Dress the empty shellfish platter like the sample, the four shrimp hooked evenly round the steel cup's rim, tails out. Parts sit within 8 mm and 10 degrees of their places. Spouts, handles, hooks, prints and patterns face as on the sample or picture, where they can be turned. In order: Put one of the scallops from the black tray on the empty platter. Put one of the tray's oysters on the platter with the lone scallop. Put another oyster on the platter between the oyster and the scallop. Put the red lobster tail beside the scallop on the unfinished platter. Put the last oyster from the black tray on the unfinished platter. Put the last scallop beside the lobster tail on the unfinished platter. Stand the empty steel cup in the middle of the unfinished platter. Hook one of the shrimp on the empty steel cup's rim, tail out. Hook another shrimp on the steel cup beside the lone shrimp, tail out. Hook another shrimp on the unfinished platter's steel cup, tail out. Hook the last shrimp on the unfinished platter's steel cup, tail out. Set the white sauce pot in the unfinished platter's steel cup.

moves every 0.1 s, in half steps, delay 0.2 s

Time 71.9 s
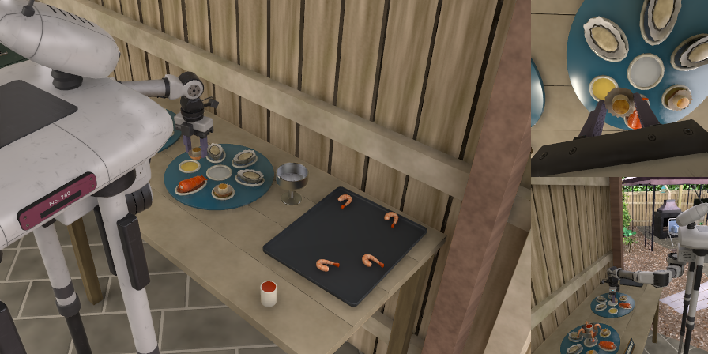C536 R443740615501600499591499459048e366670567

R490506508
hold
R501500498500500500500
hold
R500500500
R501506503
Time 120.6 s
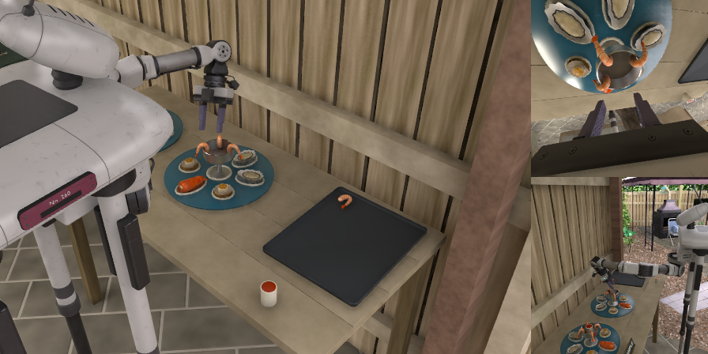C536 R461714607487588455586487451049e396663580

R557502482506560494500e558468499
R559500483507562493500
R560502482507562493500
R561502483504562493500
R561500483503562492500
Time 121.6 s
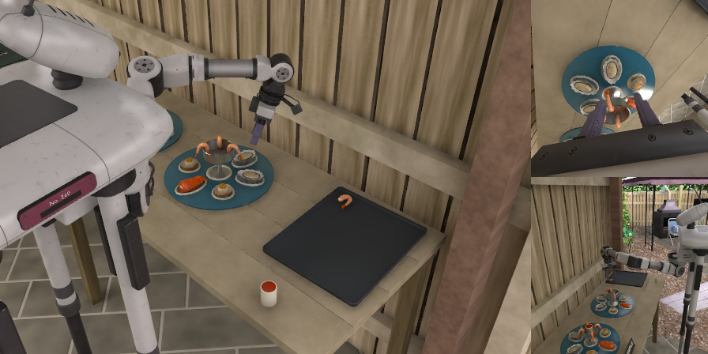C536 R496715597469595499479493402049e425658582

R565500480497562491500
R566502479497562491500
R567502477495562492500
R566500476494562494500
R566500476493562493500
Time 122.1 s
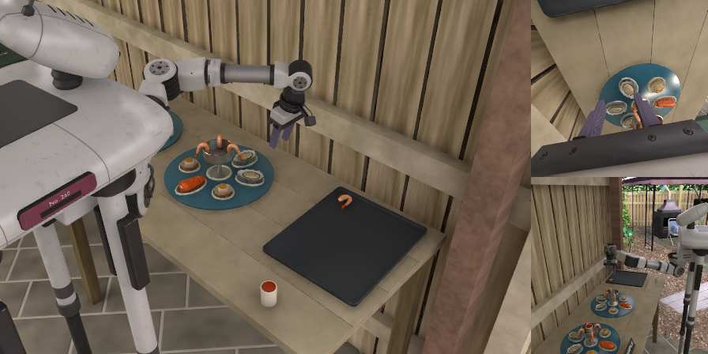C536 R512715592480597512433495426049e433660582

R566502476493562493500
R566508476492562495500
R566522476491564496500
R566540476492564497500
R564558475492562497500
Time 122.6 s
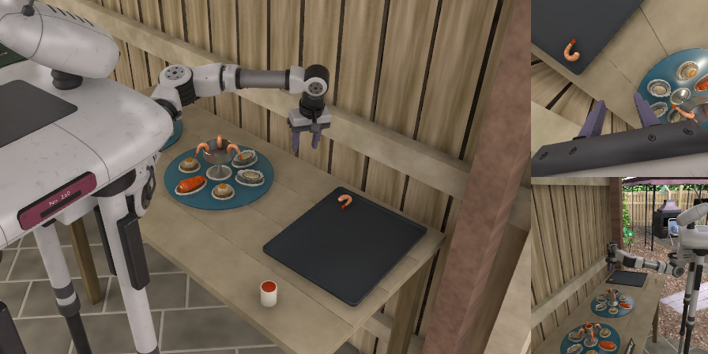C536 R532716585494599513402496483049e446666580

R564570472491562499500
R564574472490562501500
R562574474490562501500
R557568478492558502500
R549558480494552501500
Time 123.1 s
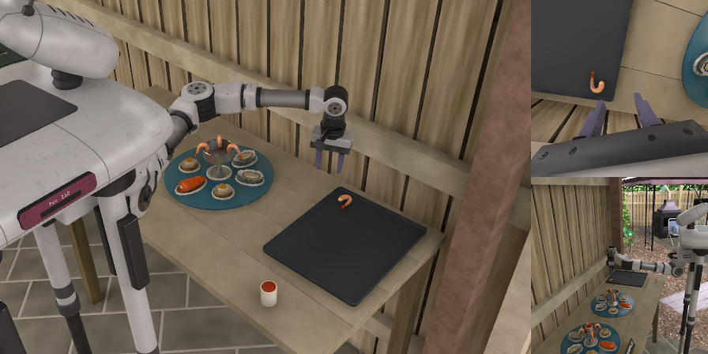C536 R548731578500600506407498536049e457676578

R534540484497536501500
R519522493497518501500
hold
R501502498
hold
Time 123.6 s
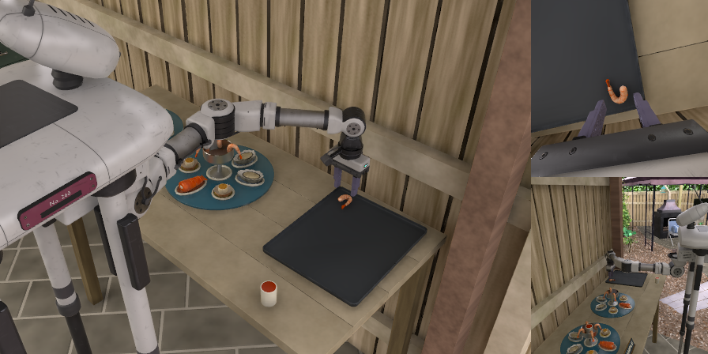C536 R559745574500600501428500569049e469684573

hold
R500508500
R500518500
R500526500500498500500
R500528500500496500500
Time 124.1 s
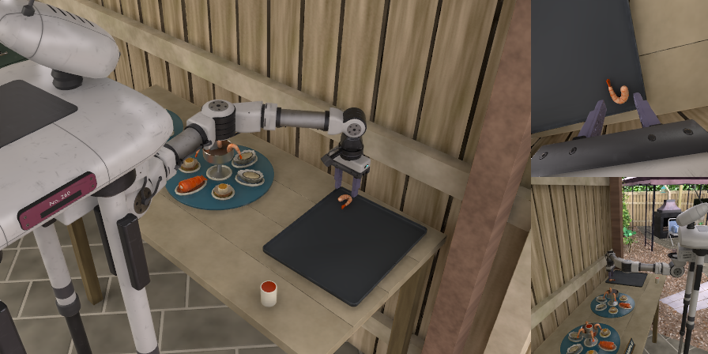C536 R560746573500600500428500569049e469685572

R500528500
R500524500500500500497
R500518500500500500496
R500512500
R500506500
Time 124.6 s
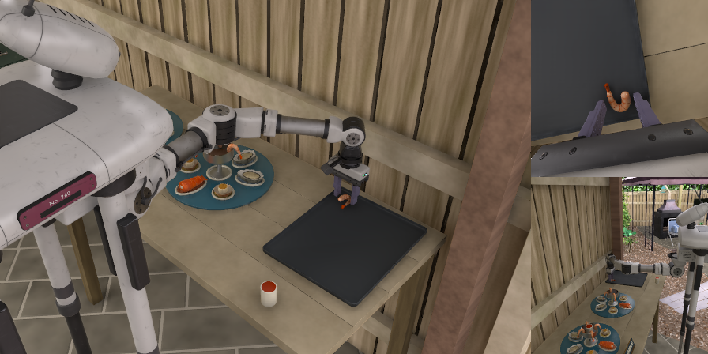C536 R560753573500600500427500568049e469688572

R500502500500500500497
hold
R500500500500500500497
hold
R502500501500500500497
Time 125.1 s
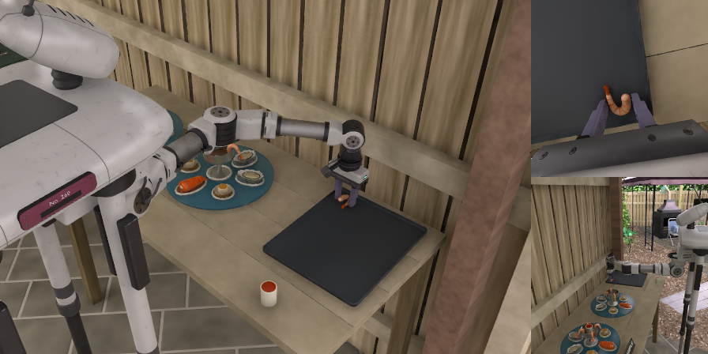C536 R560755573500600500427500568042e469689572

hold
R500500500
hold
hold
R500498500500492500500
R499496497500480500500
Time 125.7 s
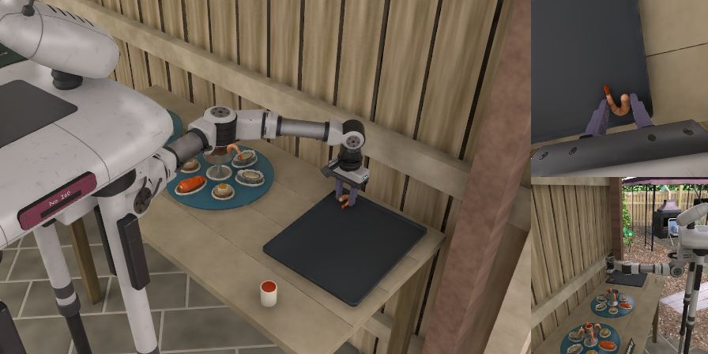C536 R560755573500600500427500568036e469689572

R502496494501462498500
R501498491501446498500
R502500489498436499500
R502500489498434499500
R503500488500434500500
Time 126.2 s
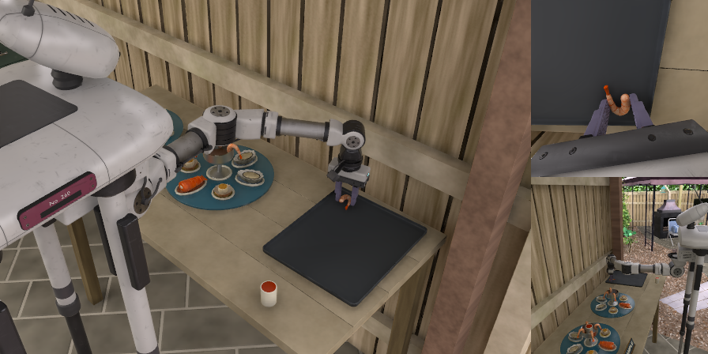C536 R560754572500600501408500540036e469689572

R503498488500434500500
R502500489500434500500
R502500489498434499500
R503500488498434499500
R502500489500434500500
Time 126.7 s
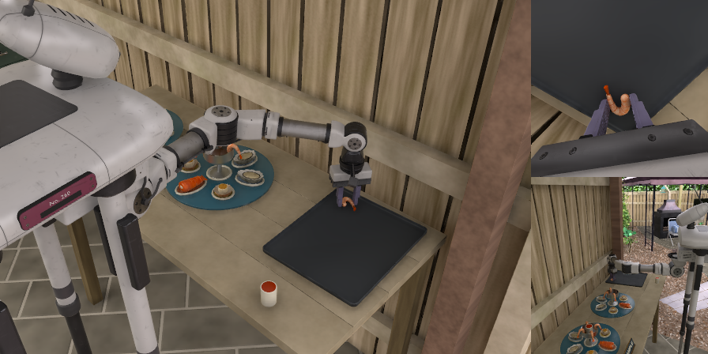C536 R561754569500600500402500479036e470688572

R502500489500434500500
R502500489500432500500
R502500489500432500500
R502500489500434500500
R502500489500434500500
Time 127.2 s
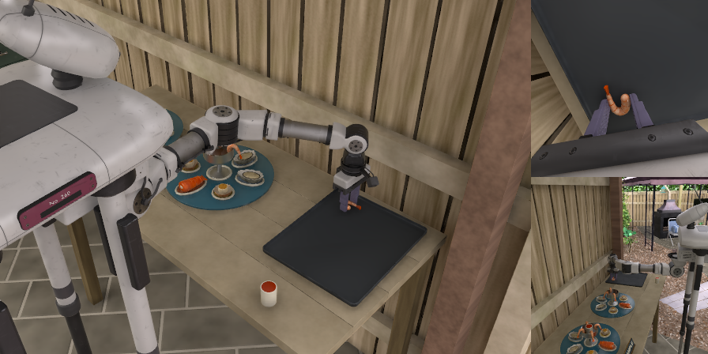C536 R561754566500600500434500425036e471688571

R502500489500434500500e501506498
R502500489500434500500
R502500489500434500500
R502498489501434498500
R502500489501432498500
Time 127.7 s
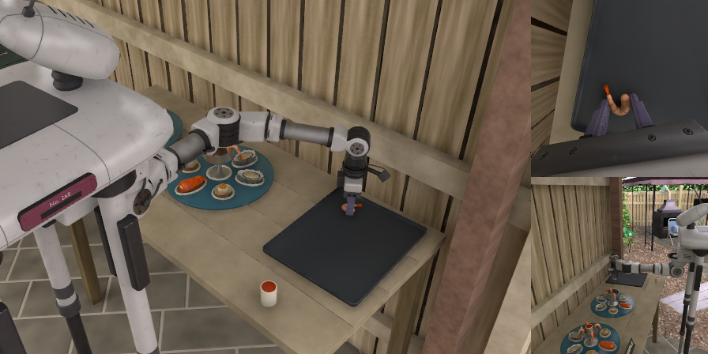C536 R562754563500600500497500400036e472688570

R502500489498432499500
R503500488498434499500
R502502489500436500500
R502502489500440500500
R503502492500454500500
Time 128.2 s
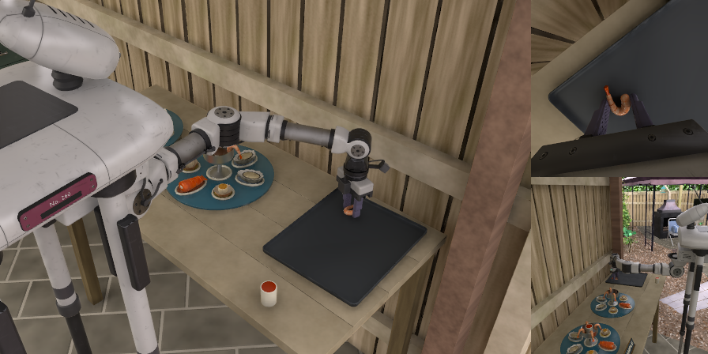C536 R563754560501600500551499414036e472688570

R501504496500472500513
R499502497500488500500
R500502500
hold
R500500500
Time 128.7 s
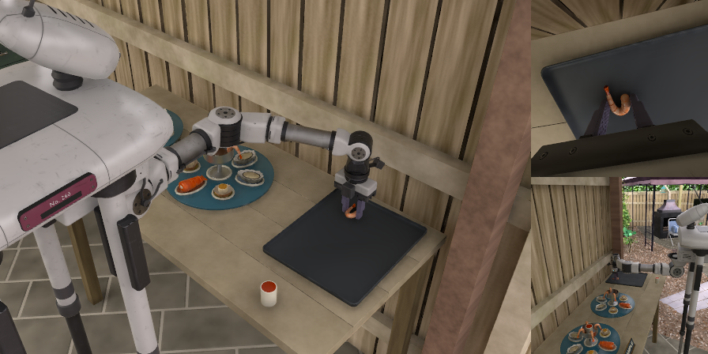C536 R563755559501600500574499433036e473688570

hold
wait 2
R500494500
R500486500
R500472500
R500464500503500499500
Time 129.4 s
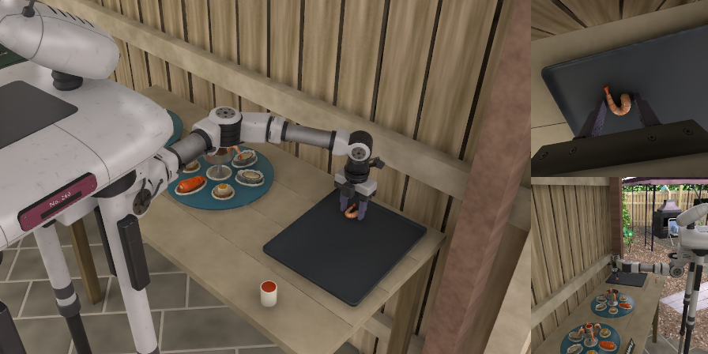C536 R563754559501600500574499433049e473688570

R502468501511502490500
R501480503519504482500
R499490504530506472500
R501496503538508463500e454482527
R501496503542508458500
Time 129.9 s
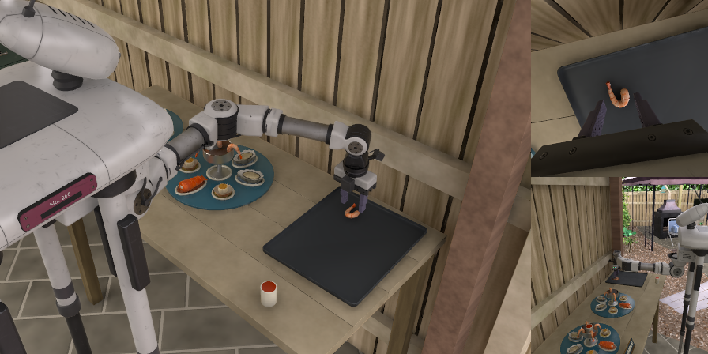C536 R563747559508599508573500432049e470683572

R502494501540510457500
R502494501540510457500
R500492500540510457500
R501490498537510457500
R501488498532508461500
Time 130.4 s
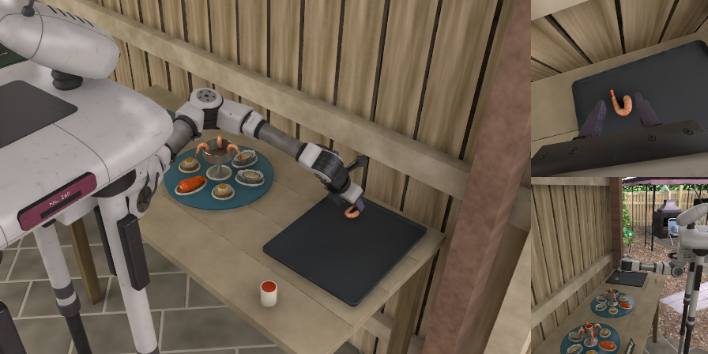C536 R563745560545579541568500426049e459678577

R501492498522506474500
R501496498512502486500
R502498501504500493500
hold
hold
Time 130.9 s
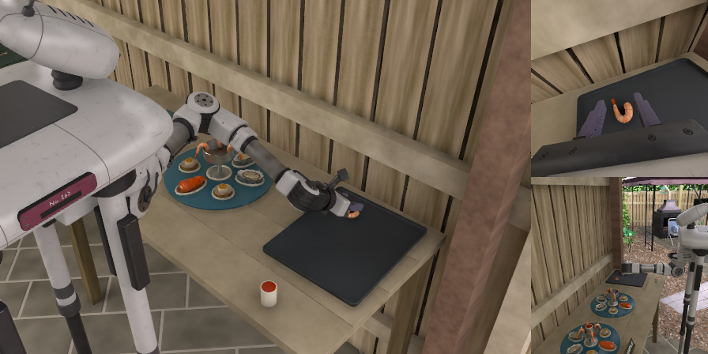C536 R564743559566551555563500423049e456683579

R500500500
hold
R502508501
R503518502
R502524504
R502526504500502500500e503512499
R502526501e503512499
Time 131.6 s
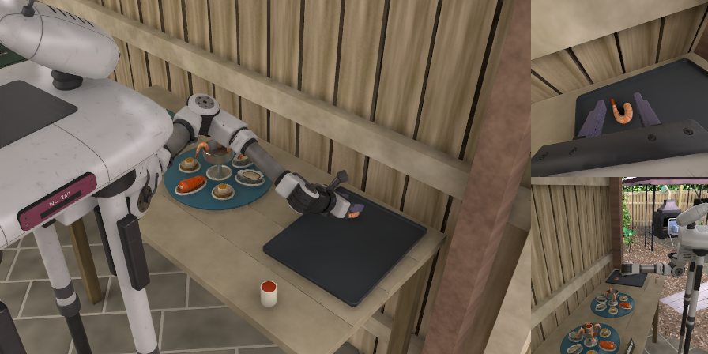C536 R564745560567550555563500423049e457684579

R501522498500500500497e506508499
R500518500500500500496
R502510501
R500506500
R500502500500500500497
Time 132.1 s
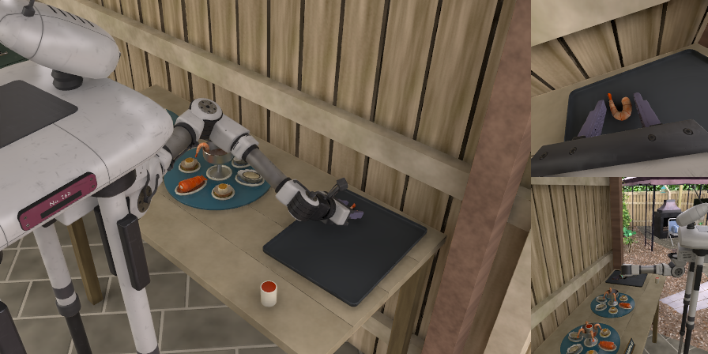C536 R564751560567550554563500422049e458687579

hold
R500500500500500500497
hold
R500500500500500500497
hold
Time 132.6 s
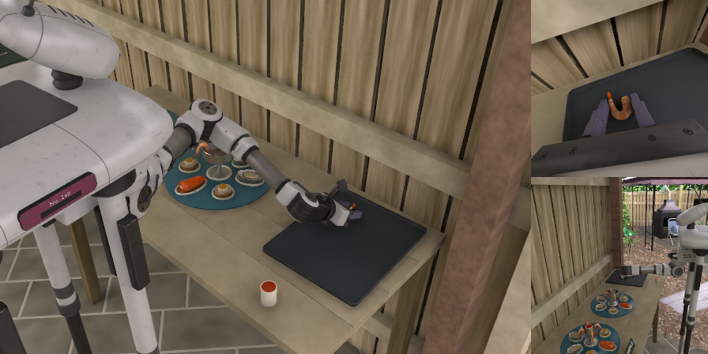C536 R564752560567550554563500422039e458688579

hold
R500492500
R500482500
R498460499
R494440501499496502500
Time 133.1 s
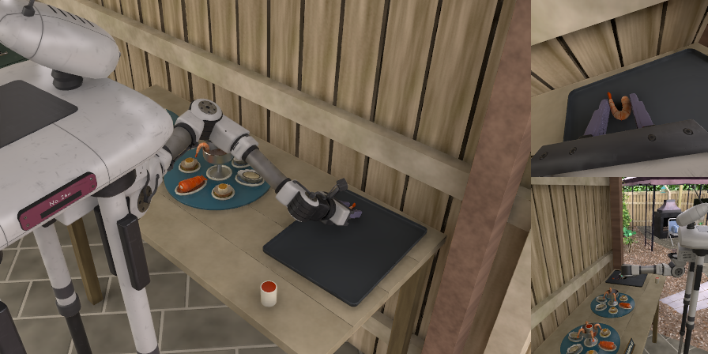C536 R564751560567550554563500422037e457688579

R479428510494488506500e486446503
R461428520488476511500
R438428529480464516500
R420430534475452520500
R412432536471448519500
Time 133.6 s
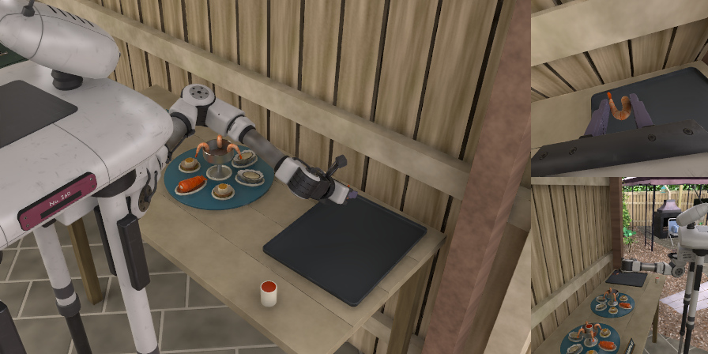C536 R558734563557558559572499431037e454677579

R409440534467446517500
R409460534465446513500
R410480532463446509500
R411496530463446505500e445492512
R412502529463446502500e434482510
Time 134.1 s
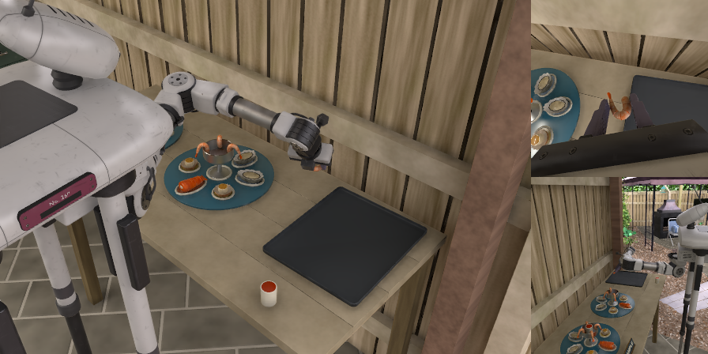C536 R534719572519581555596496472037e444669582

R415504528463448498500
R416504526463448495500
R419504526465448491500
R421502525467448488500
R423502526467450485500
